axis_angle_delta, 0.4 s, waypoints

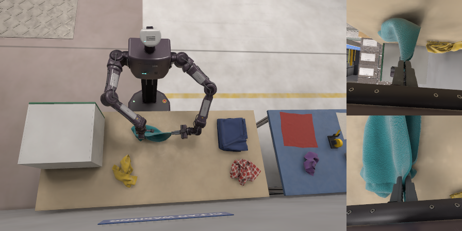R 510 -68 925, 0 2 -100, 100 -1 0, 5. L 513 188 965, -1 -92 -39, 100 -1 0, 2. Base. Camera 952 -15 2686, -32 12 -94, 5 99 10

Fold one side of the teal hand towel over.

right position: 4.3 -0.1 -5.3; rotation: -0.83 -0.56 0.03 0.7; gripper: 0.0
left position: 4.3 -0.2 -4.6; rotation: -0.97 -0.21 0.08 1.0; gripper: 0.0
base: 0.0 0.0 0.0
